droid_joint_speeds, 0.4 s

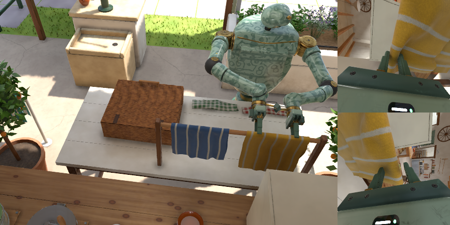R joints 103 15 -95 74 -164 71 148, 728 -61 341, 91 1 -41, 41 -2 91, 53. L joints 82 23 -71 84 24 -72 1, 729 108 341, 98 -1 -17, -17 -1 -98, 24. Torso joints 360. Base. Camera 1700 -346 1474, -68 -10 -73, -14 99 0

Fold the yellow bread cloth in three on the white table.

[0.00, 0.00, 0.00, 0.00, 0.00, 0.00, 0.00, 0.57, 0.00, 0.00, 0.00, 0.00, 0.00, 0.00, 0.00, 0.81, 0.000, 0.000, 0.000, 0.000]
